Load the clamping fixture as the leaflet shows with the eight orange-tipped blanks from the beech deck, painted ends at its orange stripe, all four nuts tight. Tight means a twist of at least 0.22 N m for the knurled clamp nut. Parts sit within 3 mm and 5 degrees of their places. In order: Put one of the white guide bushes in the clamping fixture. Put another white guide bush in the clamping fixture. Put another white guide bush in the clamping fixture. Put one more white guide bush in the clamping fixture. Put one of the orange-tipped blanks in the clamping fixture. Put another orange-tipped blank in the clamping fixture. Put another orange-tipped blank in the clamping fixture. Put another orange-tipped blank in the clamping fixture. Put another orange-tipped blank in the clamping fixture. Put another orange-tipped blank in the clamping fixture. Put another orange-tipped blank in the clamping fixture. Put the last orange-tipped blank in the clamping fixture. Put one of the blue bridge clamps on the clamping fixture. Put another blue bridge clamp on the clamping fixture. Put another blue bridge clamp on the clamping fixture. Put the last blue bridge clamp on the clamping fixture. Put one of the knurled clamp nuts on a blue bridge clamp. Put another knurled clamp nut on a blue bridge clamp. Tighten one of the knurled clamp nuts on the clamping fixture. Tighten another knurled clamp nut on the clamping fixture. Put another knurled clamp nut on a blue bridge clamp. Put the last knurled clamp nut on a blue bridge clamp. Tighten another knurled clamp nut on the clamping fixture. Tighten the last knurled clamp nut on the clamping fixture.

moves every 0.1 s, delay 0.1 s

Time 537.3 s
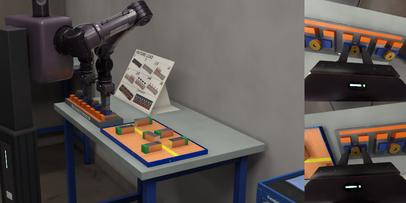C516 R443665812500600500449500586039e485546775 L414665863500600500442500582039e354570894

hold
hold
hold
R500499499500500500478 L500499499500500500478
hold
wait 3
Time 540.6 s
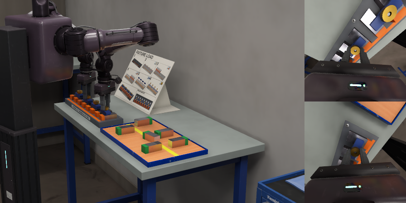C516 R443665812500600500432500426027e493569766 L414666863500600500437500422027e360554891

R500500498500538500500e500499501 L499499499500536500500e499504501
R499500499500519500500 L499499498500518500500
hold
hold
R500500500500501500540 L499499498500502500540
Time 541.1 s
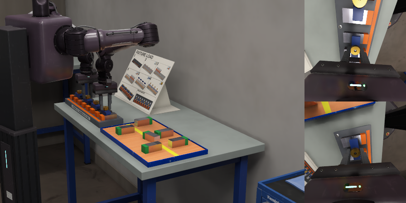C516 R443666811500600500408500461029e493568766 L414666863500600500412500453027e360554891

R500500500500501500540 L499499498500502500540
R499500500501501500540 L499499498500502500540
R499500500501501500540 L499499499500501500539
R500500499500501500527
hold
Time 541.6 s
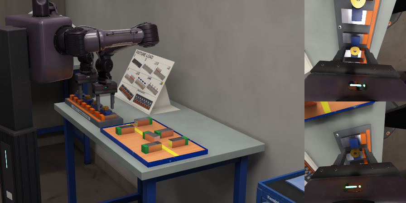C516 R443666811500600500407500462069e493569766 L414665863500600500411500454067e360554891

R500498498
R505491493 L495497503
R512483487e505486479 L489494509
R520473479e505472466 L480489518e468501506
R526466473e504470453 L471483527e452504507
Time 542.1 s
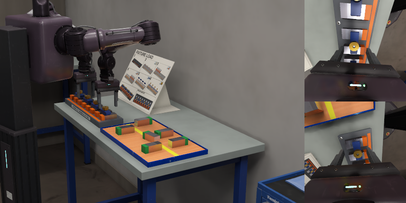C516 R449659806500600500407500462070e495562757 L410663867500600500411500454070e352554892

R525466473e501473450 L463479534e442504504
R521471477e497478457 L459477539e438507499
R515480485e496487472 L457477541
R508489491 L458478541
L462480537
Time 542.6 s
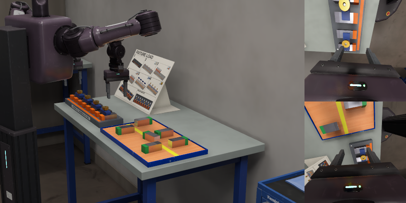C516 R458646796500600501407500462070e495553737 L390652886501600500411501454070e324556892

R501499499 L467483531
L478488521
L487492512
L494496505
hold
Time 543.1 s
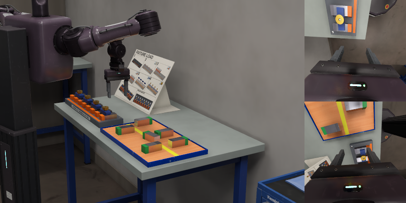C516 R459645796500600500407500462070e495552736 L377645899500600500411500454070e307561886

hold
hold
hold
hold
hold
